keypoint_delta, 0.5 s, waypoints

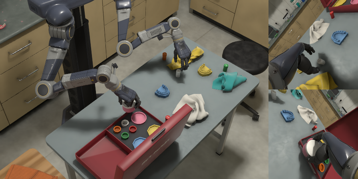R -26 1446 1208, -1 100 1, 98 1 -21, 59, tips 16 11 124, 23 85 125, 6 85 125, -10 42 56, -22 42 51. L 258 1460 1508, 0 100 0, -47 0 88, 59, tips 15 -10 125, 24 -84 126, 6 -84 125, -10 -40 66, -22 -39 60. Base. Camera 2353, 0 74 67, 100 0 0

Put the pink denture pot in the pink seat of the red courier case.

R552510464516500496487499502t500520497i499488499m501490498r500500501l500500500 L499500501499499503503499495t500500500i500500500m500500500r499500500l500500500 B500500500
